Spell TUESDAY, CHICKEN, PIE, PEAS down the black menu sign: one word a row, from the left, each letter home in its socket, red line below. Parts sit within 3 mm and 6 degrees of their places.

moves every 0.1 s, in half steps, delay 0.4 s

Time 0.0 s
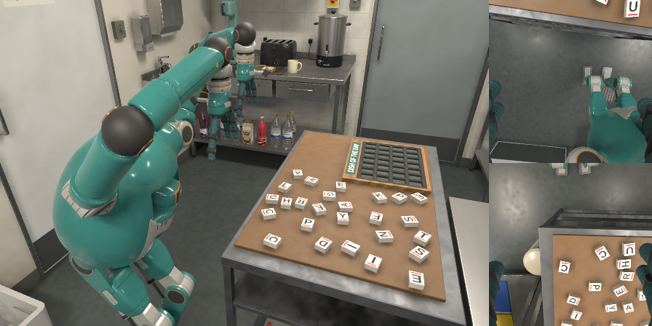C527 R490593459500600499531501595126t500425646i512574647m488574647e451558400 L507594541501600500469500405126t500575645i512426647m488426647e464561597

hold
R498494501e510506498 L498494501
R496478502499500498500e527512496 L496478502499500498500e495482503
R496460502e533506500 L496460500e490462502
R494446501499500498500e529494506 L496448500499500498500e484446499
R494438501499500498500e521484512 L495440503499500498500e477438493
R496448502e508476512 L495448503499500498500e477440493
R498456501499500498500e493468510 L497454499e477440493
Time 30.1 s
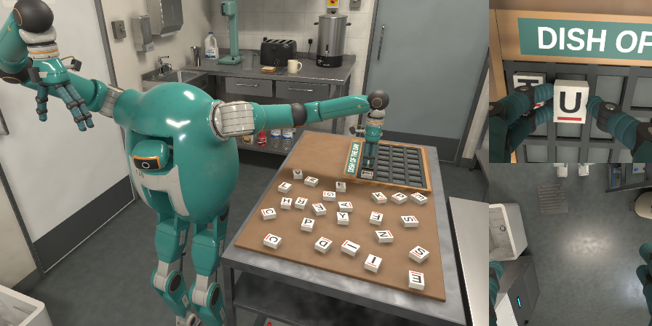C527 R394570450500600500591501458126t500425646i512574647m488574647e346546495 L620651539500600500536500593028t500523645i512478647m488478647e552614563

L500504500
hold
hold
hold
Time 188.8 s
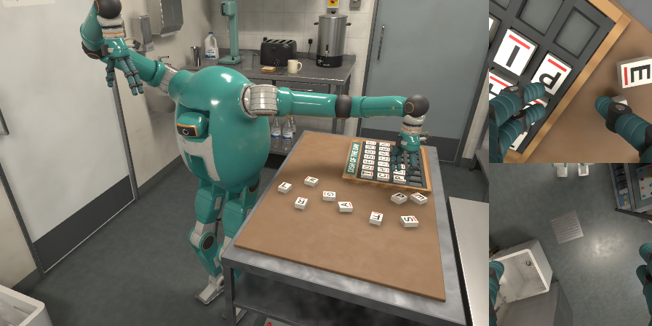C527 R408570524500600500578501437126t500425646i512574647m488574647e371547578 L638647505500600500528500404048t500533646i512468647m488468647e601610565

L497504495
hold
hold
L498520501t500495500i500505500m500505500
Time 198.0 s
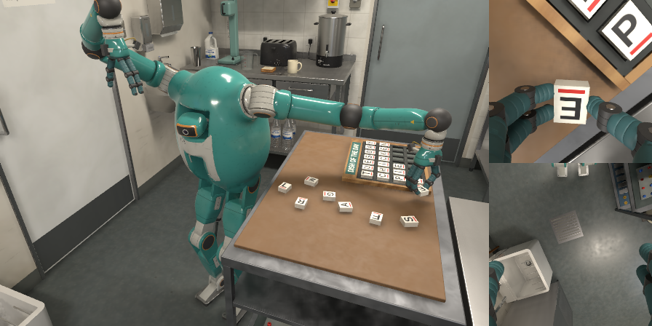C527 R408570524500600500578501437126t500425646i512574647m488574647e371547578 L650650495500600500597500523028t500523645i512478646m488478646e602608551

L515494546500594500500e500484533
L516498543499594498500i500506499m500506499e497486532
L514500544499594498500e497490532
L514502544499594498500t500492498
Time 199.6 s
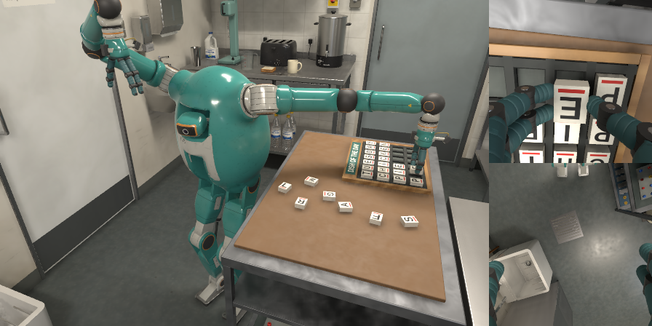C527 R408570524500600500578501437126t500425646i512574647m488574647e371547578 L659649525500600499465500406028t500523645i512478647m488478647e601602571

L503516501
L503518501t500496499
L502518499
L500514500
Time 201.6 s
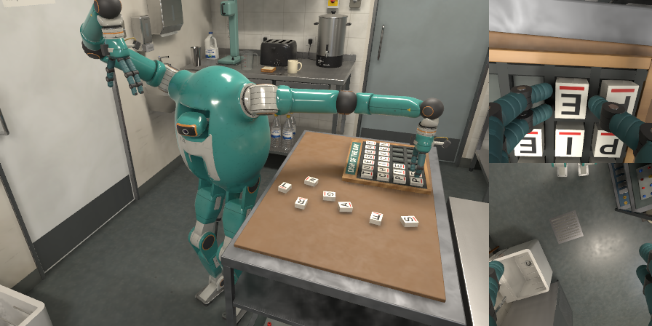C527 R408570524500600500578501437126t500425646i512574647m488574647e371547578 L660653525500600499465500406036t500527646i512474647m488474647e601603571

hold
L490488493501492502500t500508500i500491500m500492500
L476478487503482501500t500509500i500490500m500490500
L459474477502470499500e496504511
L444480469500460500500
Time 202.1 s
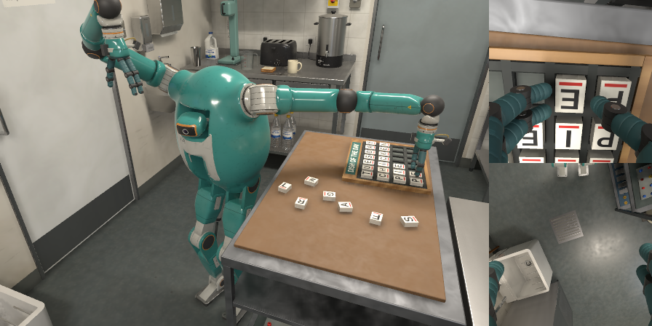C527 R408570524500600500578501437126t500425646i512574647m488574647e371547578 L660651525500600500465500406037t500528646i512474647m488474647e601602571

L426490459501448502500
L414496452501436502500
L404500445501430502500e496532497
L398500442501426502500e500536485
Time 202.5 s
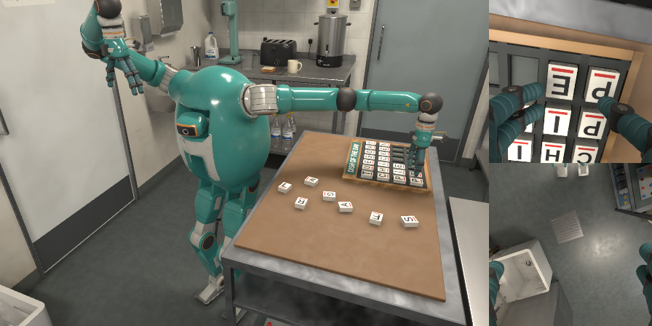C527 R408570524500600500578501437126t500425646i512574647m488574647e371547578 L654647521501600500481500402054t500536646i512465647m488465647e601602573

L398500442501424502500e500534476
L400500441501426502500e500530467
L397500440500426504500e504508465
L397498440500424504500e507496464
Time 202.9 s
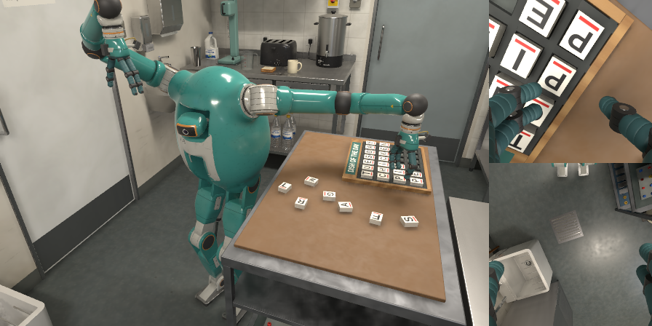C527 R408570524500600500578501437126t500425646i512574647m488574647e371547578 L635646510501600500527500404055t500537646i512465647m488464647e600608573

L398500442501424502500
L400502443501426502500e509488447
L409512447501432502500e508486450
L420524456501440502500e502500453
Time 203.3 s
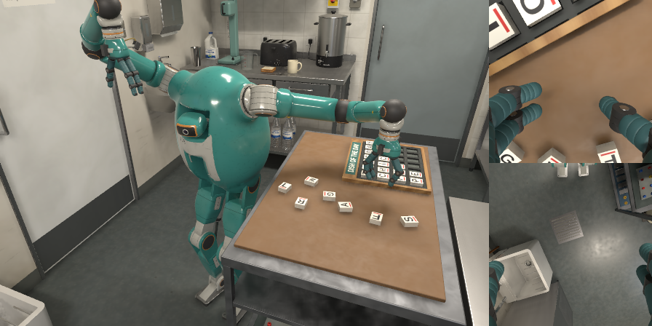C527 R408570524500600500578501437126t500425646i512574647m488574647e371547578 L613646497500600500574500432055t500537646i512465647m488464647e601611566

L440526466501456502500
L463522477501472502500
L483512488499486503500
L495504498
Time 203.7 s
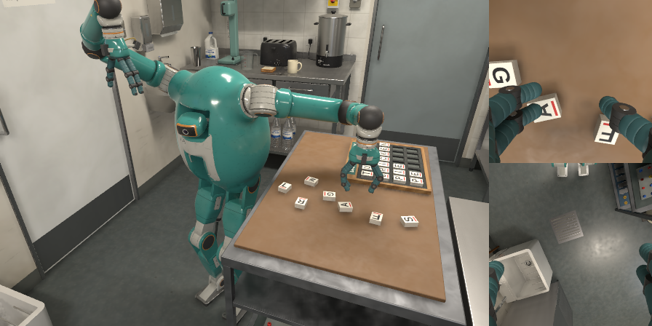C527 R408570524500600500578501437126t500425646i512574647m488574647e371547578 L593648485501600500597499477055t500537646i512465647m488464647e602610555

hold
L501500502500500500500
L500504500t500496500i500504500m500504500
L500520500t500490500i500505500m500510500
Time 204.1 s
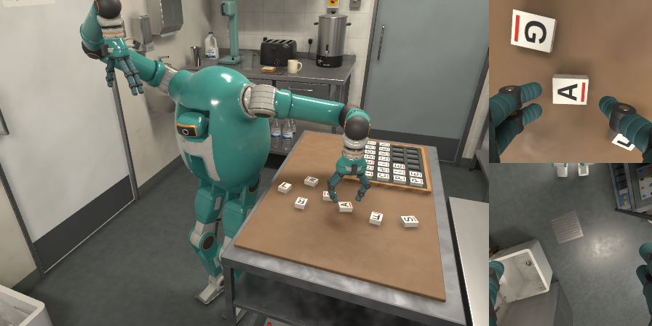C527 R408570524500600500578501437126t500425646i512574647m488574647e371547578 L586652481500600500600500496055t500537646i512465647m488464647e602612551

L501536502t500495500i500505500m500505500
L501534502t500494500i500505500m500506500
L500520500t500496500i500505500m500504500
L500508500t500498500i500501500m500501500
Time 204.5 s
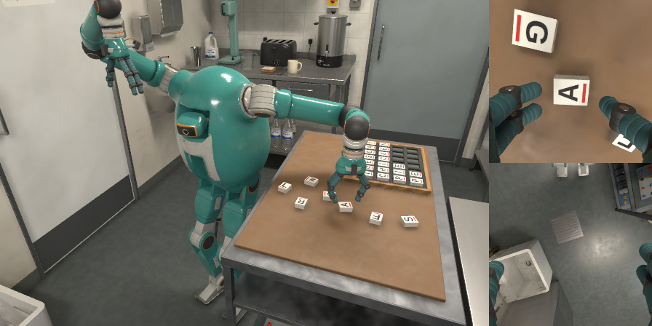C527 R408570524500600500578501437126t500425646i512574647m488574647e371547578 L585653481500600500600500496052t500535646i512466647m488466647e602612552

Lt500494498i500504499m500505499
Lt500489497i500507498m500508498
Lt500489497i500508498m500509498
Li500508498
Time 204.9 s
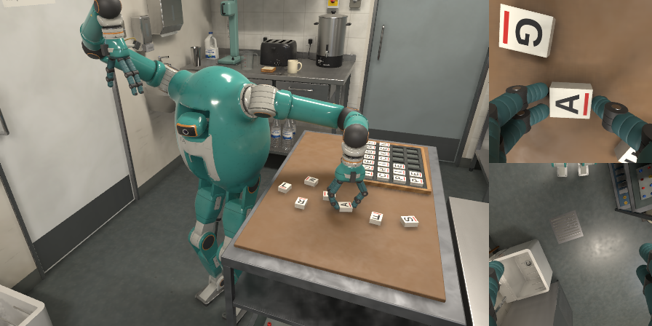C527 R408570524500600500578501437126t500425646i512574647m488574647e371547578 L586658481500600500600500496039t500528646i512472647m488473647e601614553

L500498500t500491498m500509498
L500490500t500492498i500507499m500508498
L501480502t500493498i500506499m500507498
L511472508i500505499
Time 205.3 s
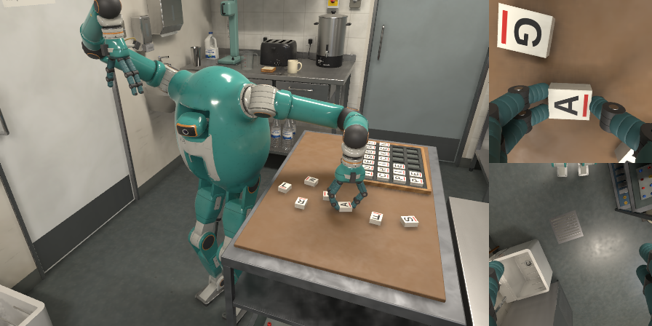C527 R408570524500600500578501437126t500425646i512574647m488574647e371547578 L586658481500600500600500496036t500526645i512473646m488473647e601614553

L524466518500502500500t500494498
L543466531500504500500i500504499m500506499
L559468541500508500500m500505499
L577472552500510500500t500493498i500505499m500506499
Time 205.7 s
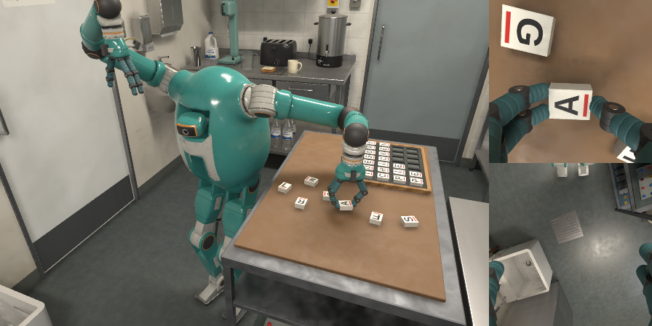C527 R408570524500600500578501437126t500425646i512574647m488574647e371547578 L586656482500600500600500496036t500526645i512473646m488474647e601613553

L592476561500510500500t500492498
L603482569500510500500
L604488573500512500500m500507498
L607494574499514498500
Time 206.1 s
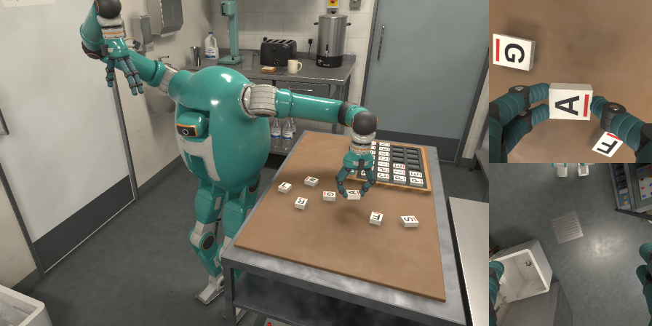C527 R408570524500600500578501437126t500425646i512574647m488574647e371547578 L596648489500600500600500491036t500527645i512473646m488474647e602609562

L609498573499514498500
L609500573501512497500e494488529
L606500572501512497500
L606500572499512498500
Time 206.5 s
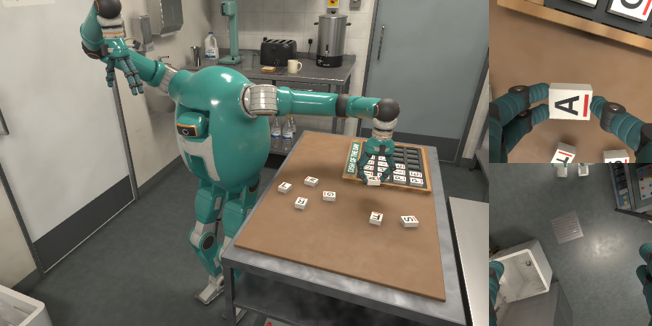C527 R408570524500600500578500437126t500425646i512574647m488574647e371547578 L618645504499600500599501483036t500526645i512473646m488474647e600606575

L606502572499512498500e502488495
L598508563501512497500e506494484
L582516552501510497500e508494479
L562522539501508497500
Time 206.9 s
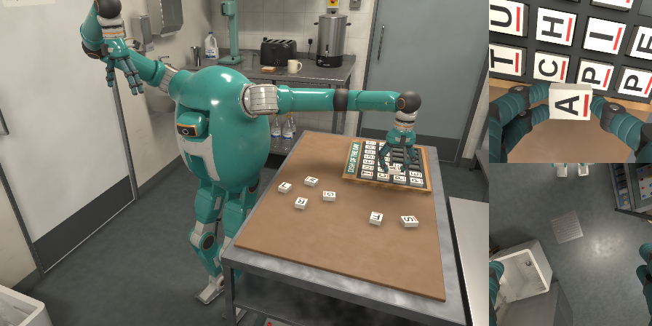C527 R408570524500600500578500437126t500425646i512574647m488574647e371547578 L641644520499600500597501474036t500526645i512473646m488474646e599602580

L540522525
L518514511499502498500
hold
hold
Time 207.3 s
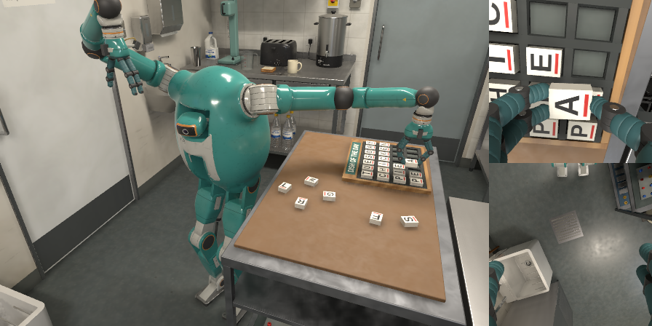C527 R408570524500600500578500438126t500425646i512574647m488574647e371547578 L660647534499600500594501467036t500526645i512473646m488474646e600601576

hold
L501508497502502499500
L501516497502504499500
L501518497500504500500
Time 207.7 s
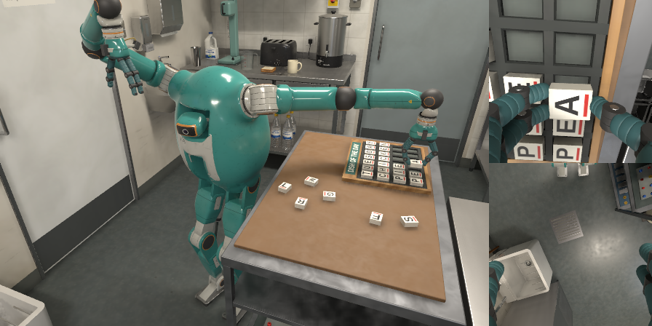C527 R408570524500600500578501437126t500425646i512574647m488574647e371547578 L664649536500600500594500465036t500526645i512473646m488474646e601601575

L500518500
L500514500
L500510500
L500506500
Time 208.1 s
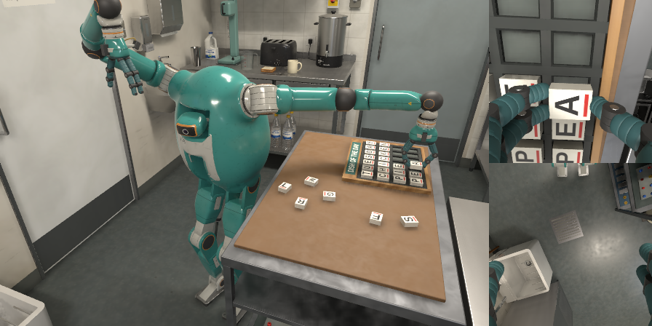C527 R408570524500600500578501437126t500425646i512574647m488574647e371547578 L664651536500600501593500463036t500526645i512473646m488474646e601602574

L500504500
L500502500
hold
hold
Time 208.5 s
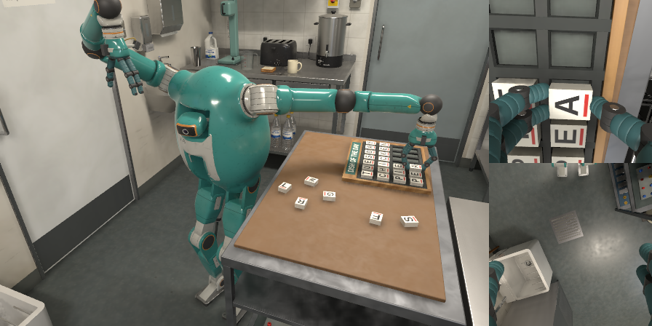C527 R408570524500600500578501437126t500425646i512574647m488574647e371547578 L664654536500600500593500463036t500526645i512473646m488474646e600603574

Lt500496499i500503499m500503499
Lt500501500i500501500m500501500
Lt500502500i500498500m500499500
Lt500502500i500497500m500497500
L500496500t500502500i500497500
L500492500
L500484500
L500480500t500501500m500499500
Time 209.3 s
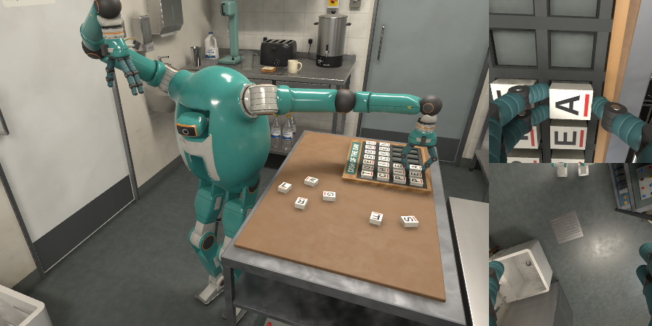C527 R408570524500600500578501437126t500425646i512574647m488574647e371547578 L664654536500600500593500463039t500529645i512472646m488473647e600604574

Lt500501500
L500496500
hold
hold
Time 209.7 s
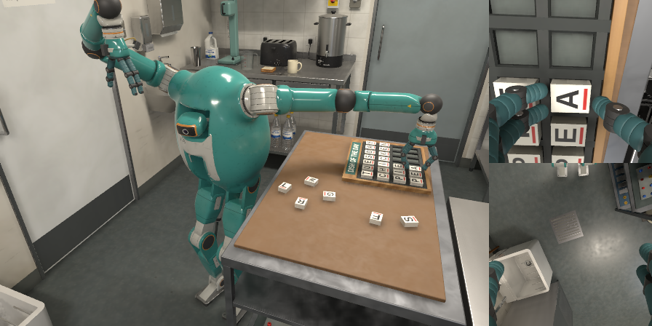C527 R408570524500600500578501437126t500425646i512574647m488574647e371547578 L664652536500600500593500463043t500530645i512470646m488471646e601602574

L494488487500498500500t500506500i500494500m500494500
L487478473500496500500
L476476454500494500500e502500486
L468482436500490500500
L458490414500486500500
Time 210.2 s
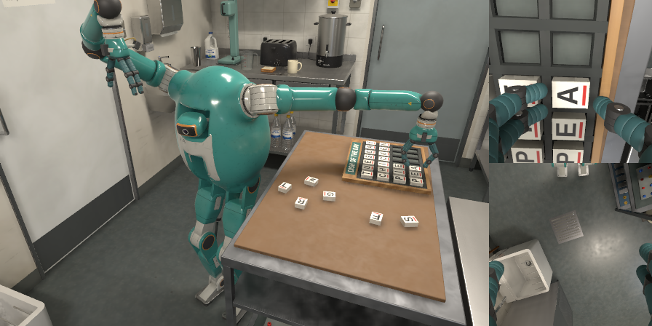C527 R408570524500600500578501437126t500425646i512574647m488574647e371547578 L664651536500600500593500463044t500531645i512470646m488470646e601601574

L451496399501484502500
L447500390501484502500e508512446
L444500385498482501500e507516435
L441500384500482500500e505512429
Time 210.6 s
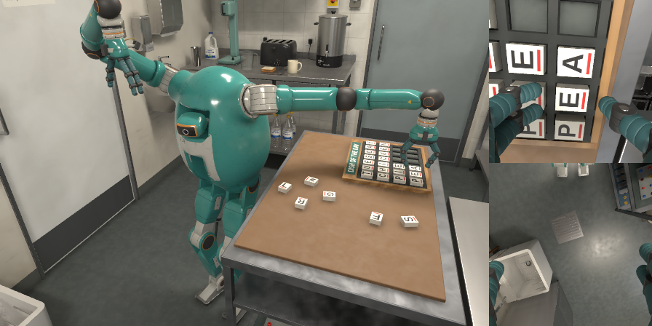C527 R408570524500600500578501437126t500425646i512574647m488574647e371547578 L658646524500600500595500469055t500536645i512465646m488465646e602601570

L441498384501482502500e500504420
L442498381498482501500e499502412
L443502383500482500500
L448512394500484500500
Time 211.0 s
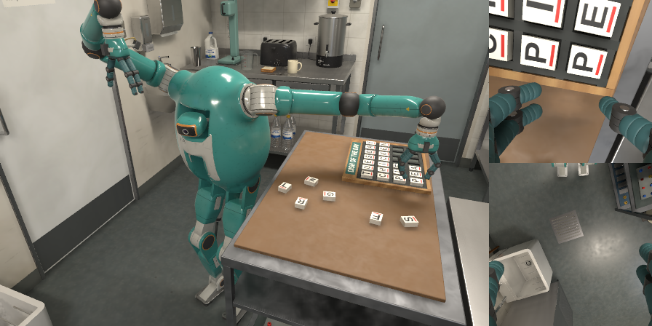C527 R408570524500600500578501438126t500425646i512574647m488574647e371547578 L647646500500600500598500482055t500537645i512464646m488465646e603603557

L455522408500486500500
L467524434498490501500
L480520456498492501500
L491512480
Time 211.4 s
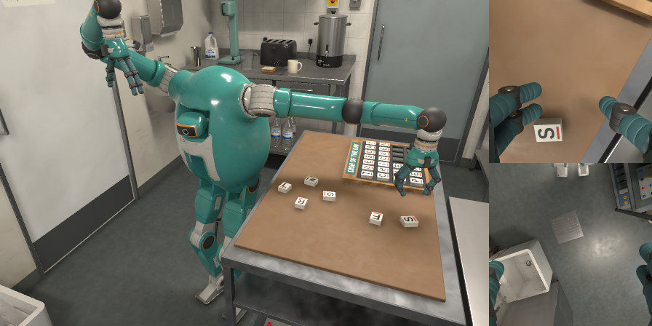C527 R408570524500600500578501437126t500425646i512574647m488574647e371547578 L635647475500600500600500495055t500537645i512464646m488465646e601603538

hold
hold
hold
L500524500500502500500t500492500i500508500m500508500
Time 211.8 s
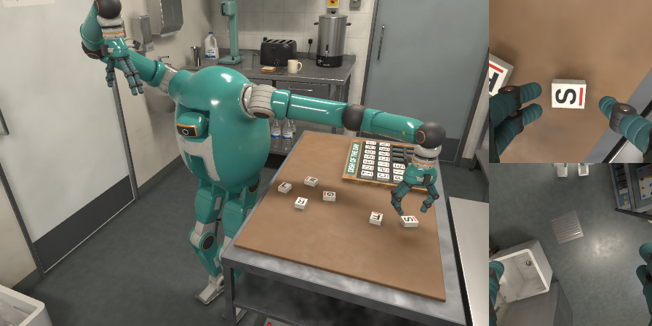C527 R408570524500600500578501437126t500425646i512574647m488574647e371547578 L629651462500600500600500502055t500537645i512464646m488465646e599605530

L500544500t500497500i500502500m500502500
L502538499t500489498i500508499m500509499
L500520500t500495500i500505500m500505500
hold
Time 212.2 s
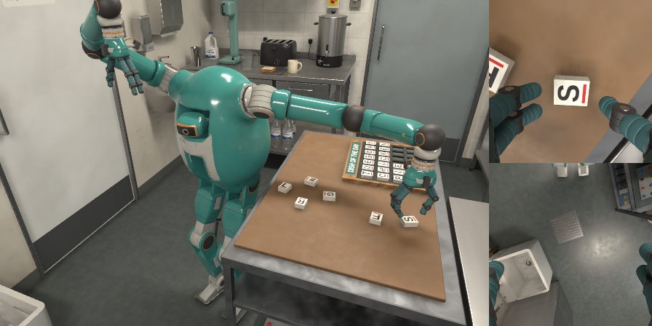C527 R408570524500600500578501437126t500425646i512574647m488574647e371547578 L628652462500600500600500502055t500536645i512465646m488465646e599605530

Li500500501m500501500
L500500500t500490497i500507498m500507498
Lt500481493i500513496m500513496
Li500514496m500514496
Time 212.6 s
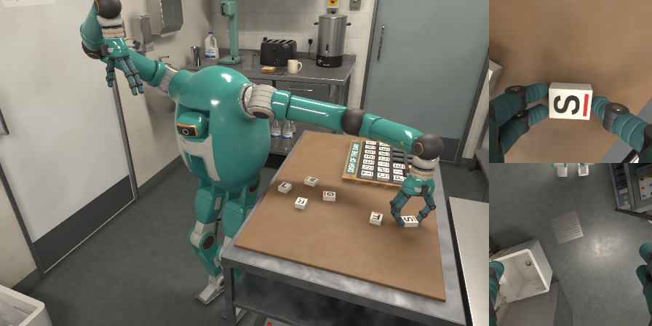C527 R408570524500600500578501437126t500425646i512574647m488574647e371547578 L629659462500600500600500501039t500528645i512472646m488472646e599608530

L500498500t500483495m500514497
L500490500t500485496i500512497m500513497
L501480502t500486496m500512497
L506470513500502500500t500487496i500511498m500511497e503494507
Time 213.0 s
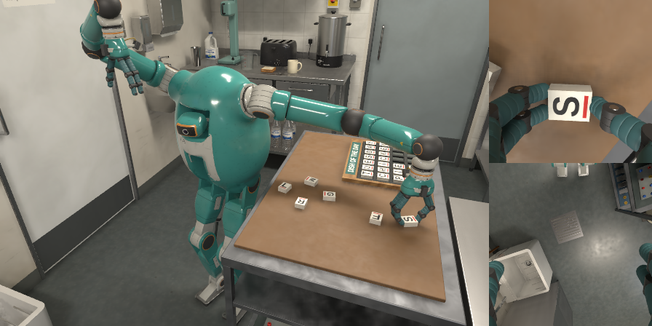C527 R408570524500600500578501437126t500425646i512574647m488574647e371547578 L629659462500600500600500501035t500525644i512473646m488473646e599608530

L512466525500504500500t500488497i500510498m500510498
L522466547500506500500t500489497i500509498m500509498
L532468564500508500500t500490497i500508498
L541472584500510500500m500508498
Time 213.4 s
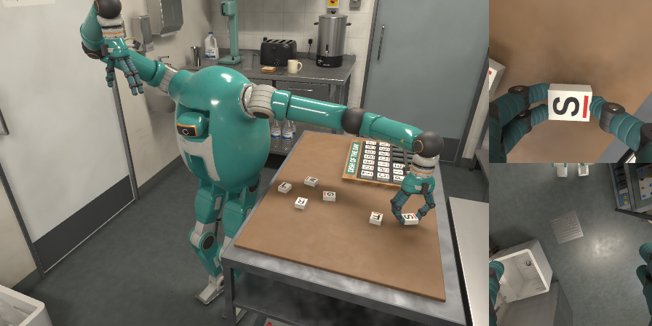C527 R408570524500600500578501437126t500425646i512574647m488574647e371547578 L629655463500600500600500501035t500525645i512473646m488474646e599607531

L548476599500512500500t500491498i500507499
L552482611500514500500m500507499
L553488614500516500500e504496580
L556494615500516500500i500506499e500498575
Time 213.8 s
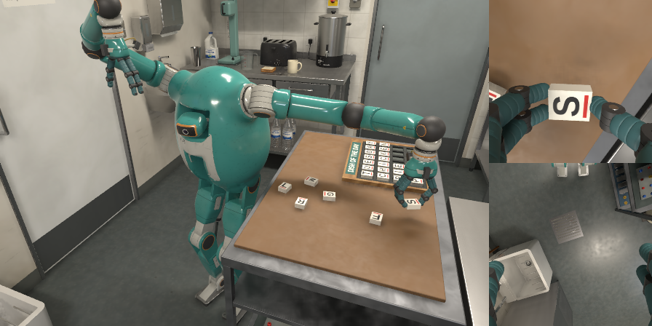C527 R408570524500600500578501437126t500425646i512574647m488574647e371547578 L635648476500600500600500495035t500526645i512473646m488474646e602604541

L556498615500514500500t500492498e495494571
L555500613502514499500t500493498i500505499m500506499e493490565
L555502613502514499500t500494498e491488557
L556502615500514500500m500505499e491490551
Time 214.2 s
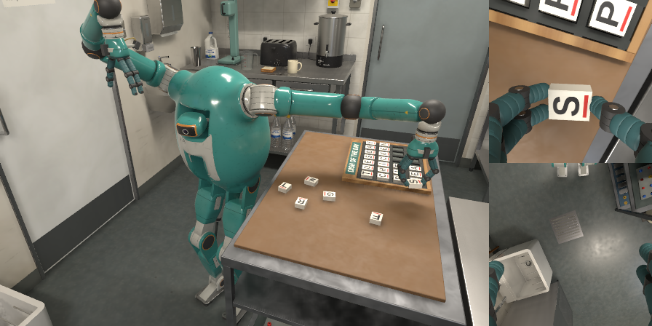C527 R408570524500600500578500437126t500425646i512574647m488574647e371547578 L646645500500600499599500484036t500526645i512473647m488473647e603603559

L556502615499514498500i500504499e491492542
L551508604499514498500e492498530
L542516586502512499500e494502516
L530520563502508499500i500505499m500506499e498504510
